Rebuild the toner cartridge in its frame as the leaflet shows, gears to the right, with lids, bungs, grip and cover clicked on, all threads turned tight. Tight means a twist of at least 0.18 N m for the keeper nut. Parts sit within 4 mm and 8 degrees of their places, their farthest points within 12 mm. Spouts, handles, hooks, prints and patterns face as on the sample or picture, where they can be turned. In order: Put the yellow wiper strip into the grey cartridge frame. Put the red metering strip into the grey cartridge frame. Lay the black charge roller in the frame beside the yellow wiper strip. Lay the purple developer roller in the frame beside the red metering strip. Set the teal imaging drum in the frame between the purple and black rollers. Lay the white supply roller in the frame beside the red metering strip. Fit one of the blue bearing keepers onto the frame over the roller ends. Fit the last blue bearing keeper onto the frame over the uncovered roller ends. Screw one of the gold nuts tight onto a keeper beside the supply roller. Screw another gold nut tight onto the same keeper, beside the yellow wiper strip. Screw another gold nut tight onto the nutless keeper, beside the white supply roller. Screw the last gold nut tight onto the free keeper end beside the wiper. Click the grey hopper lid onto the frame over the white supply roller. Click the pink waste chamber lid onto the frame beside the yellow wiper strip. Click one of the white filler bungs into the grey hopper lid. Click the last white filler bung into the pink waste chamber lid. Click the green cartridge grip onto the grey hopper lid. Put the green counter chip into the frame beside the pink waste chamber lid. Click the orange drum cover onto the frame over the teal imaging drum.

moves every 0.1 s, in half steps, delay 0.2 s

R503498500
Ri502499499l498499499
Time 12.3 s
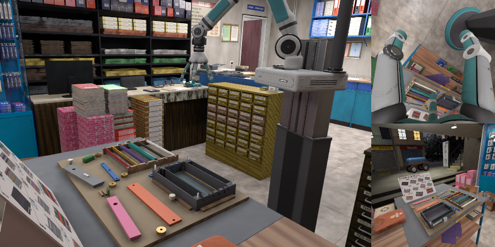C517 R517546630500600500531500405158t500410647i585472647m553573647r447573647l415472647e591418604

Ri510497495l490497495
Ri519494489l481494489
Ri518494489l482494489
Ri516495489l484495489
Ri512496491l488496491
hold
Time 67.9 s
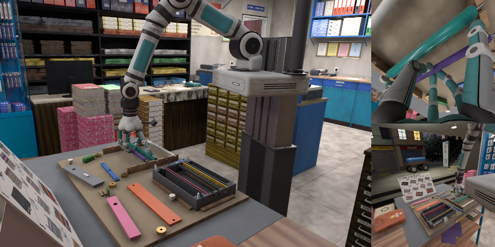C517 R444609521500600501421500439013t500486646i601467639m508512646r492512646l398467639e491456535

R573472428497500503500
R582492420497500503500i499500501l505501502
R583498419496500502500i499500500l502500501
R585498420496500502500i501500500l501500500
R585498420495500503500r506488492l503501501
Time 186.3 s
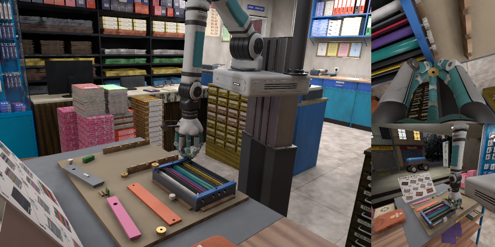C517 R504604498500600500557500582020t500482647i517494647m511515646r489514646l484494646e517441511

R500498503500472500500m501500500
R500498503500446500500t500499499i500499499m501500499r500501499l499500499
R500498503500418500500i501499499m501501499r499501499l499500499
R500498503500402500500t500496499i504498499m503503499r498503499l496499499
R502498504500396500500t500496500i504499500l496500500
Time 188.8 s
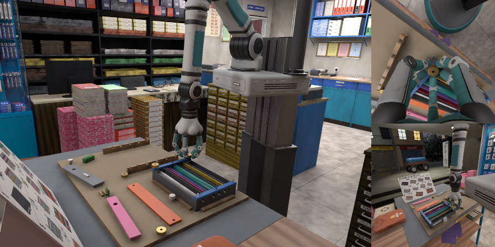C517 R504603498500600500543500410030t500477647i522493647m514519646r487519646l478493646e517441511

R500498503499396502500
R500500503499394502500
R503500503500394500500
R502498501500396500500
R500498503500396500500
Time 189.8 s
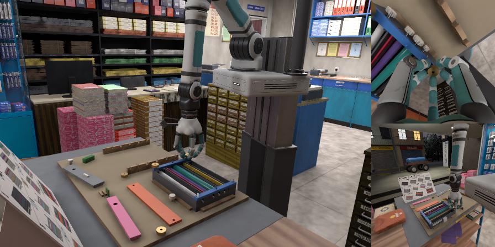C517 R504604498500600500584500554030t500477647i522493647m514519646r487519646l478493646e517441511

R502498501500504500500t500502500i498501500m499499500r501499500l501501500
R502500501500510500500t500505500i496502500m497497500r502497500l504502500
R502500501499522502500i495502500
R500500503499536502500t500505500i495502500m497497500r502497500l504501500
R500498503498564499500t500501500i495501500m499498500r502497501l504501500
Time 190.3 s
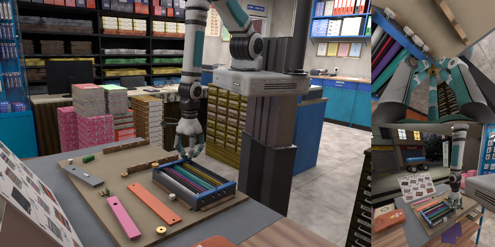C517 R504604498500600500587500549026t500480647i520494647m513517646r488517646l480494646e517441511

R500498503498590499500i500500499m501500500r500501500l504501500
R503498503500602500500t500503499i496501498m498497499r501498499l503501499
R503500503500604500500t500507497i491503495m494492496r504493496l507502496
R503500503500606500500t500511494i486505492m491488492r507489493l512504492
R502498501500606500500t500511494i485505492m491489492r507489493
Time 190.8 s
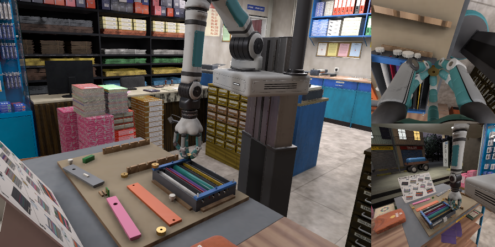C517 R504604498500600500598500480023t500481647i518494647m512516647r489516646l483494647e517441511

R502498501500606500500m492489493l512504493
R502498501500606500500r507491494
R502498501500606500500
R502496501498606499500
R502496501498604499500
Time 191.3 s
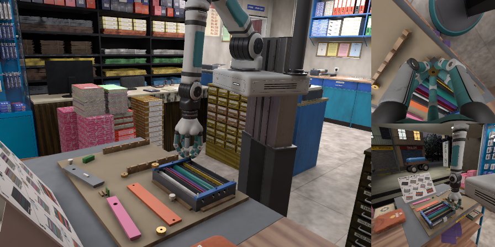C517 R504604498500600500538500407020t500483647i517494646m511516646r489515646l484494646e517441511

R502498501500604500500
R500496500500606500500
R500496500500608500500
R500498500500606500500
R502496501500604500500
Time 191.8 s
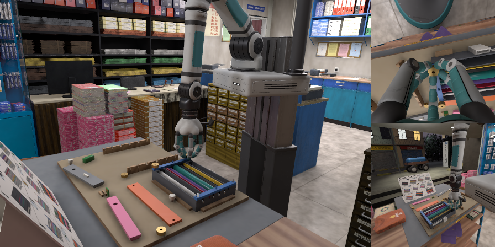C517 R504604498500600500444500417020t500483647i517495646m511516646r489515646l484494646e517441511

R502496501499606502500m494488494
R500498500499606502500
R499496502500606500500
R499496502500606500500
R502498501500606500500
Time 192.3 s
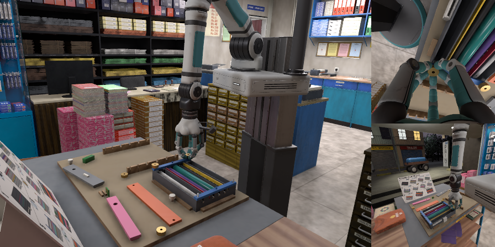C517 R504604498500600500400500499020t500483647i517495646m511515646r489515646l484494646e517441511

R502496501500606500500
R500496503500604500500
R500496503500604500500
R500496503499606502500
R502496504499606502500
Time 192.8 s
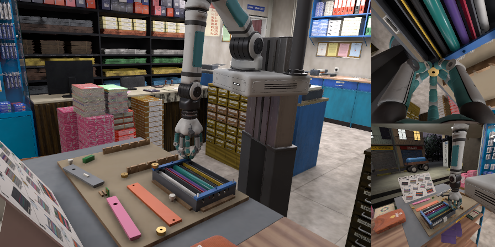C517 R504604498500600500443500582021t500483647i517494647m511515647r490515646l484495646e517441511

R502496504500606500500
R502496504498606499500
R502496504500604500500m493488492r506490494l511504494
R502496504500578500500
R502496501500538500500
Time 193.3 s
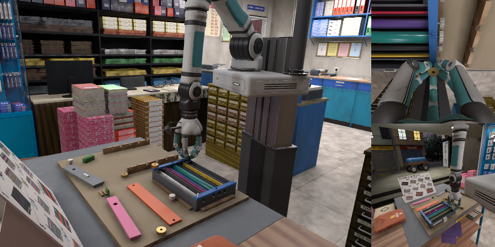C517 R504604498500600499537501593021t500483647i517494647m511515647r490515646l484495646e517441511

R502496501500510500500
hold
hold
hold
hold
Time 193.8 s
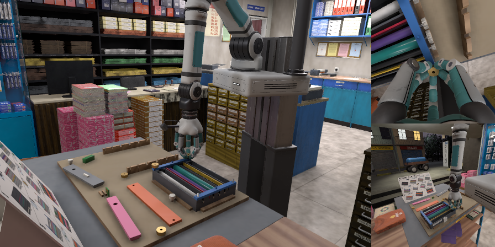C517 R504604498500600500559500581021t500483647i517495647m511515646r489515646l484495646e517441511

hold
R502494501
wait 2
Ri487505493m493488493r505490495
R500496503500496500500t500505498i494502497m497494497r503495498l505502497
R500496503500490500500t500499500i500499500m500499500r501500500l500500501
R503494503500480500500m501500500r500501500l499500500
R503494503500464500500i501500500m501500500
R502496504500436500500t500500499i500500499m500500499r499501499l499500499
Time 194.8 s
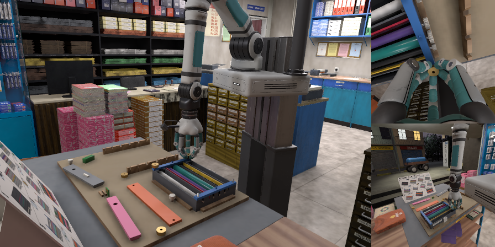C517 R504604498500600500555500584023t500481647i518494647m512516647r489516647l483494647e517441511

R500498503500410500500t500499499i501500499m501501499l498500499
R500498503500398500500t500496499i502499499m502503499r498502499l497499499
R503498503500394500500t500497500i503499500m502502500r499502500l497499500
R503498503498394499500i502499500m500501500
R500498503498394499500
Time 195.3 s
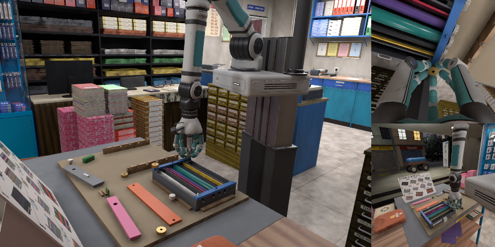C517 R504603498500600500495500600026t500480646i520494647m513518646r488517646l481494646e517440511

R500498503500390500500t500499500
R502498501499392502500r499500501
R502498501499394502500
R500498503500394500500r499500501
R500498503500394500500
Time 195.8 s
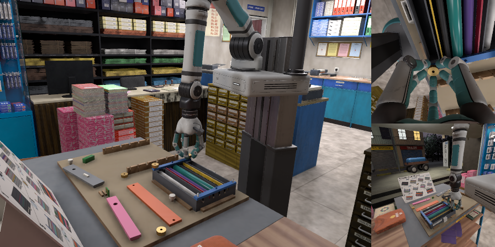C517 R504603498500600500410500544030t500477646i522493647m513519646r487518646l479493646e518440511

R500498503500394500500
R503498503500394500500
R502498501500394500500
R500500503500394500500
R500500503500394500500
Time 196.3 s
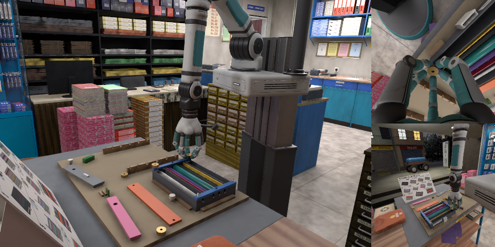C517 R505603498500600500414500449030t500477646i522493647m513519646r486518647l479493646e517440511

R500498503500394500500
R502498501500394500500
R503498503500396500500
R503498503500396500500
R500498503499394502500
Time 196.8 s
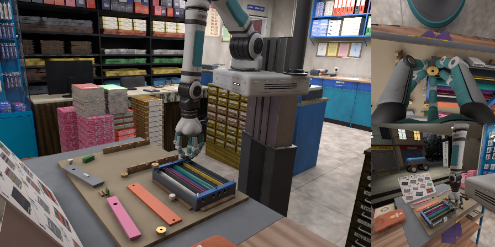C517 R504603498500600500494500400030t500477646i522493647m513519646r486518647l479493646e517440511

R500498503499394502500
R502498504500394500500
R502498501500394500500
R502498501500394500500
R500498503500394500500
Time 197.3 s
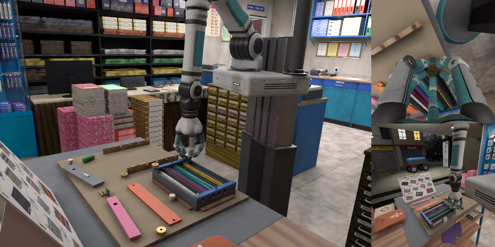C517 R504603498500600500573500432030t500477646i522493647m513519646r486518647l479493646e517440511

R500498503500394500500
R500498503500396500500
R503500503500396500500
R503500503499422502500
R500498503499464502500
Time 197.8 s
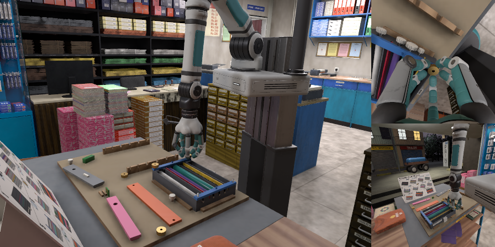C517 R504603498500600500595500532030t500477646i522493647m513519646r486518647l479493646e517440511

hold
R500498503500500500500
hold
Rm501501501r501500500
R502498501498502499500t500503501i496501500m499498501r503497500l502501501
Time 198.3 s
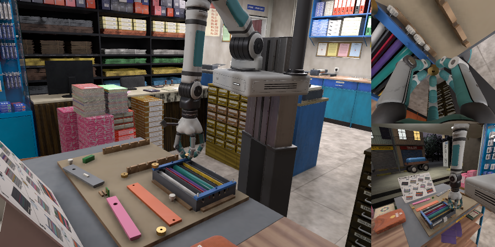C517 R504603498499600500583500556030t500477646i522493647m513519646r486518647l479493646e517440511

R502500501498506499500t500504500i495501500m498496500r503496500l504501500
R500500503500516500500t500505500m497495500r503495500l504502500
R502500504500528500500t500505500i499500500m497495500r503495500l505502500
R502500501500552500500t500505500m499500500r501499500l505502500
R502500501500582500500t500503498i494503497m496496497r504495497l505501497
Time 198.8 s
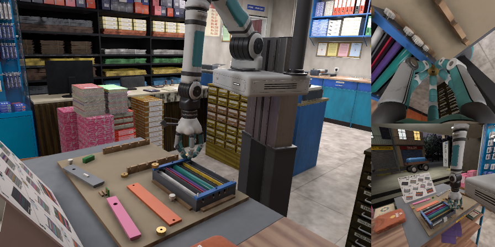C517 R504604498500600500588500548023t500481647i518493647m512516647r489515647l481494647e517441511

R503502503500600500500t500507495i487505493m492490492r507489492l511503493
R503502503500606500500t500512492i480507488m487484488r511484488l516505489
R503500503500606500500
R500498503500604500500i482507489m489486490r510486490
R503498503500604500500i483507490
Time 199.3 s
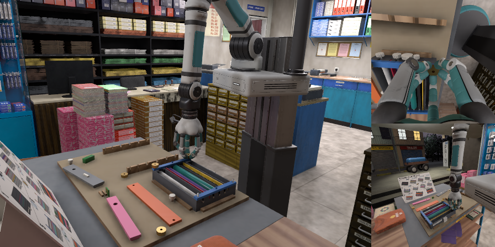C517 R504604498500600500595500470019t500482646i517494646m511514646r491513646l484494646e517441511

R503498503500606500500i483506490l515506491
R502498501500606500500
R500498503500606500500
R500498503500606500500
R502498501500606500500
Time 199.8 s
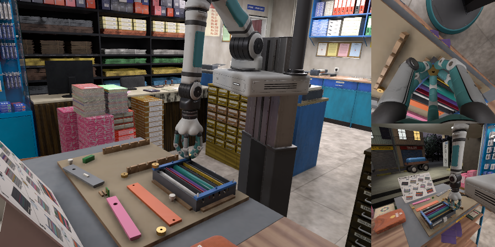C517 R504604498500600500529500404019t500482646i517494646m511514646r490514646l484494646e517441511

R502498501498604499500
R502498501497604500500
R502498501500606500500
R502498501500606500500
R502498501500606500500
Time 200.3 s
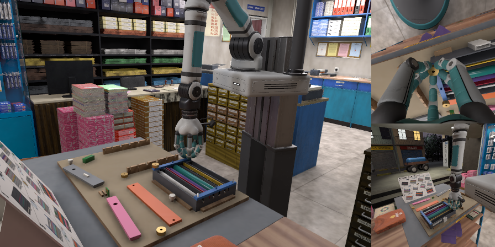C517 R504604499500600499437499422019t500482646i517494646m511514646r490514646l484494646e517441511

R502498501500606500500
R500498500500604500500l515507491
R500496500500604500500
R500496500500606500500
R502498501500606500500
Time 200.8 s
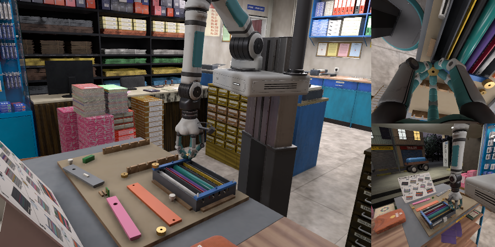C517 R504604499500600500400500508019t500482646i517494646m511514646r490514646l484494646e517441511

R502498501499606502500
R502496501499606502500
R502496501500604500500
R500498503500604500500
R500496503500606500500
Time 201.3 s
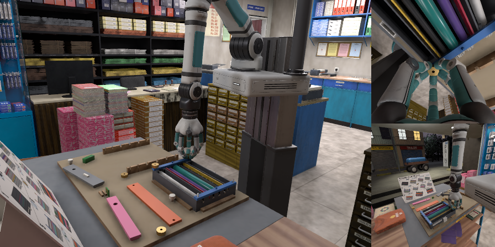C517 R504604498500600500452500588019t500483646i517494646m511515646r490514646l484494646e517441511

R500496503500606500500
R500498503500606500500
R503496503500592500500
R503496503500552500500
R500496503500518500500
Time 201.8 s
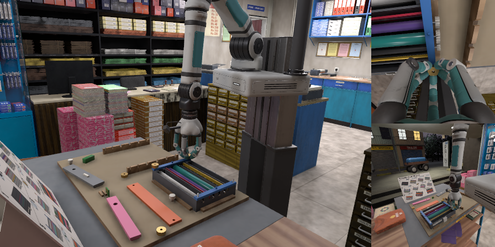C517 R504604498500600500545500590019t500482646i517494646m511514646r490514646l484494646e517441511

R500496503
hold
hold
R502496504499494502500t500508496i488503494m492491494r506490494l510505494
R502496504499490502500t500502499i497501499m498498499r502498499l503501499
R502496504500480500500t500499500i501500500m501500500r500501500l499500500
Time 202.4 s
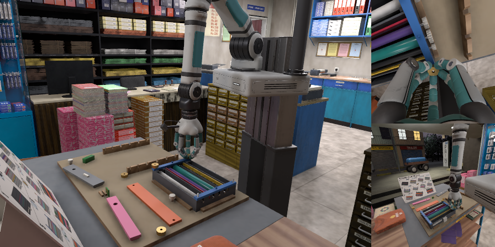C517 R504604498500600500558500582019t500482646i517494646m511514646r490514646l484494646e517441511

R500496503500464500500m501500500
R500498503500434500500t500500499m501501499r500501499
R500498503500410500500t500499499i501500499l500500499
R502498501500398500500t500498499i502499499m501502499r499502499l498500499
R502498501500396500500t500498500m501502500r499502500
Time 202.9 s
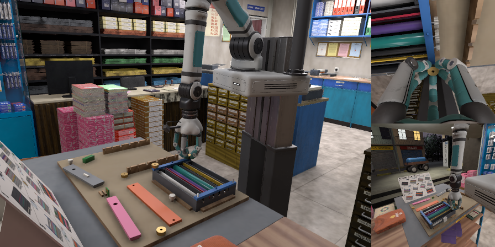C517 R504604498500600500530500595023t500480646i519494647m512516646r489515647l482493647e517441511

R500498503500396500500t500499500m501501501
R500498503500394500500
R502498504500394500500i501500501r499502501l499500501
R503498503500396500500t500499501m500501500l499500501
R502498501500396500500r499501500l499500501
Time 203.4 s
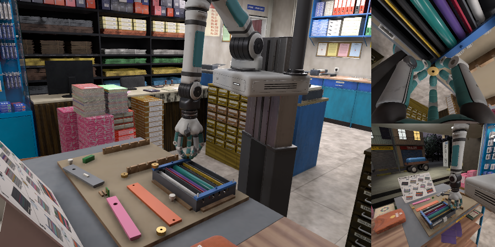C517 R504604498500600500439500579027t500479646i521493646m514518646r488517646l480493646e517441511

R502498501500394500500t500499501
R500498503500394500500
R500498503500396500500
R500498503500396500500
R502498501500396500500
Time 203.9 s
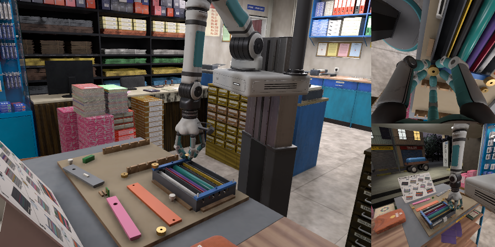C517 R504604498500600500400500494029t500477647i522493647m514518646r487518646l479493647e517441511

R502498501500396500500
R502498501500394500500
R500498503500394500500
R500498503500396500500
R500498503500396500500
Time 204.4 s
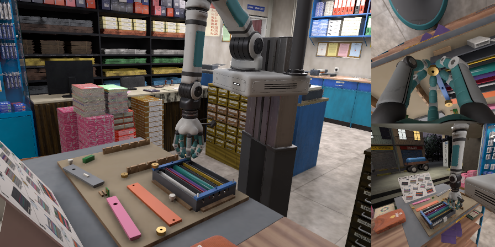C517 R504604498499600500448500414030t500477647i522493647m514519646r487518646l478493647e517441511

R503498503500394500500
R503498503500394500500
R500498503500396500500
R500498503500396500500
R500498503500396500500
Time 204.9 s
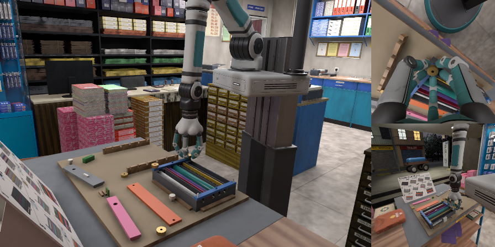C517 R504604498500600500542500409030t500477647i522493647m514519646r487518646l478493647e517441511

R502500501500394500500
R502498501500394500500
R500498503500396500500
R502498504500396500500
R502498504500396500500
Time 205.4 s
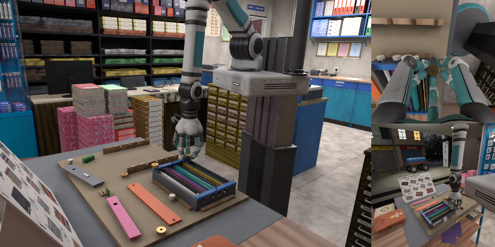C517 R504604498500600500599500483030t500477647i522493647m514519646r487518646l478493647e517441511

R502498501498422499500
R502498501498464499500
hold
hold
hold
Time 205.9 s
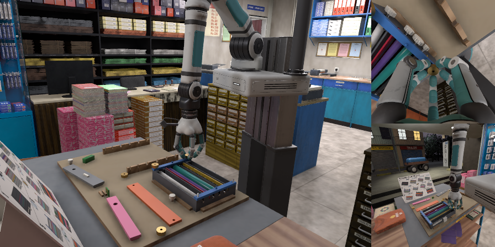C517 R504604498500600500584500554030t500477647i522493647m514519646r487518646l479493647e517441511

hold
R500500503
hold
R500500503
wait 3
R503500503500502500500t500504500i496501500m498497500r502497500l504501500
R503500503500508500500t500505500i495502500m497496500r502496500l505502500
R500500503500520500500t500505500r502496500l505502500
